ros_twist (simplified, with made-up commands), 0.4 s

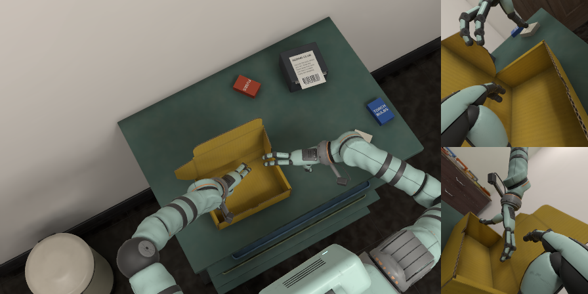R 430 -227 897, 26 37 -89, 52 72 46, 81, tips 13 -31 89, 18 110 90, 3 119 82. L 477 -78 846, 1 0 -100, -32 95 -1, 81, tips 15 30 89, 18 -110 89, 3 -106 94. Base. Camera 37 166 2469, 33 -16 -93, -56 -82 -5

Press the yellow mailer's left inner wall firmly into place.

right_twist: {linear: {x: 0.023, y: 0.048, z: -0.028}, angular: {x: -0.51, y: 0.37, z: -0.10}}
right_gripper: {position: 0.081}
right_thumb: {thumb_x: 0.000, thumb_y: 0.000, thumb_z: 0.000}
right_index: {index_x: 0.000, index_y: 0.000, index_z: 0.000}
right_middle: {middle_x: 0.000, middle_y: -0.005, middle_z: 0.005}
left_twist: {linear: {x: 0.018, y: 0.108, z: 0.002}, angular: {x: -0.13, y: -0.03, z: -0.71}}
left_gripper: {position: 0.081}
left_thumb: {thumb_x: 0.000, thumb_y: 0.000, thumb_z: 0.000}
left_index: {index_x: 0.000, index_y: 0.000, index_z: 0.000}
left_middle: {middle_x: 0.000, middle_y: -0.002, middle_z: -0.002}
cmd_vel: {linear: {x: 0.000, y: 0.000}, angular: {z: 0.000}}
